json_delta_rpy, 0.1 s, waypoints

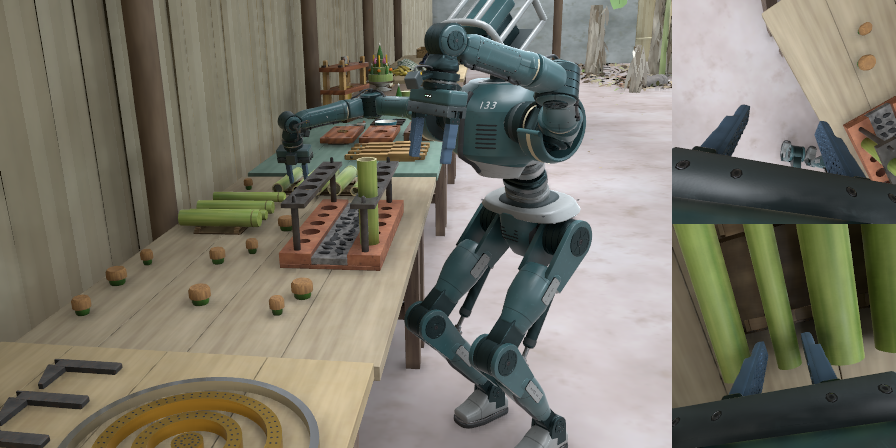R 314 -619 800, -20 -17 -96, -68 74 1, 40. L 585 378 1075, 18 -1 -98, 3 -100 2, 77. Base. Camera 1429 1380 1350, -51 -81 -30, -84 54 -5

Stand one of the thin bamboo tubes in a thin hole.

{"right": {"position": {"x": 0.0, "y": 0.0, "z": -32.0}, "rotation": {"roll": 0.0, "pitch": -0.1, "yaw": -0.1}}, "left": {"position": {"x": 0.6, "y": 0.1, "z": 0.2}, "rotation": {"roll": 0.1, "pitch": -0.1, "yaw": -0.6}}, "base": {"forward": 0.1, "left": -0.2, "turn_left": 0.0}}
